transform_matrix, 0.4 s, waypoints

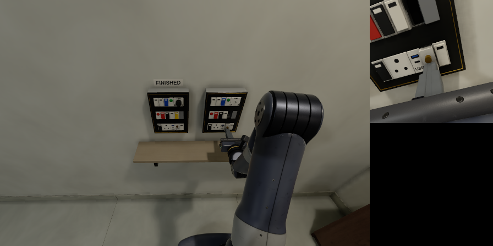R 568 -78 947, 100 0 -4, 0 -100 0, 0. Base. Camera 26 152 1459, 77 -1 -64, -2 -100 0
matrix: 0.040 0.001 0.999 0.568 -0.004 -1.000 0.001 -0.078 0.999 -0.004 -0.040 0.947; gripper: 0.000
base: 0.000 0.000 0.000

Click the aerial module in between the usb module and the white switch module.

matrix: 0.040 0.001 0.999 0.585 -0.005 -1.000 0.001 -0.078 0.999 -0.005 -0.040 0.949
